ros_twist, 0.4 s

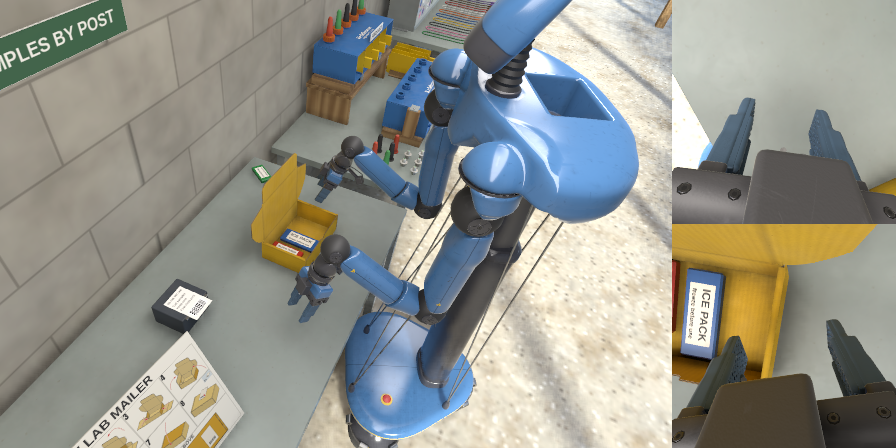R 404 -308 141, 40 -3 -92, -8 -100 0, 76. L 451 220 162, 36 21 -91, 54 -84 2, 52. Base. Camera 446 938 1207, -6 -71 -70, -100 0 9

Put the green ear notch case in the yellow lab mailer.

right_twist: {linear: {x: 0.018, y: -0.242, z: -0.016}, angular: {x: 0.00, y: 0.09, z: -0.37}}
right_gripper: {position: 0.076}
left_twist: {linear: {x: 0.000, y: 0.000, z: 0.000}, angular: {x: 0.00, y: 0.00, z: 0.00}}
left_gripper: {position: 0.052}
cmd_vel: {linear: {x: 0.000, y: 0.000}, angular: {z: 0.000}}
